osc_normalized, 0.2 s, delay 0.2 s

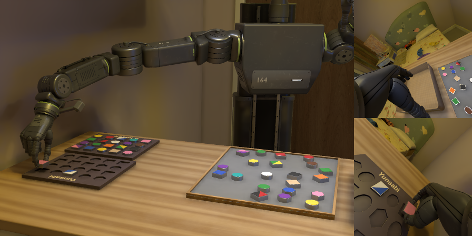R 479 -712 36, 0 0 -100, 93 -37 0, 14, tips 13 21 104, 13 58 105, 6 37 56, -8 35 50, -18 34 45. L 510 55 373, 0 0 -100, -100 0 0, 81, tips 13 10 103, 18 -89 104, 3 -90 105, -11 -90 102, -24 -88 86. Base. Camera 1631 -427 415, -97 5 -23, 5 100 1

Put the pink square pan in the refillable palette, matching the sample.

[0.000, -0.002, -0.037, 0.001, -0.002, -0.025, 1.00, 0.000, 0.000, 0.000, 0.000, 0.000, 0.000, 0.000, 0.000, 0.000, 0.000, 0.000, 0.000, 0.000, 0.000, 0.000, 0.000, 0.000, 0.000, 0.000, 0.000, 0.000, -1.00, 0.000, 0.000, 0.000, 0.000, 0.000, 0.000, 0.000, 0.000, 0.000, 0.000, 0.000, 0.000, 0.000, 0.000, 0.000, 0.000, 0.000, 0.000]
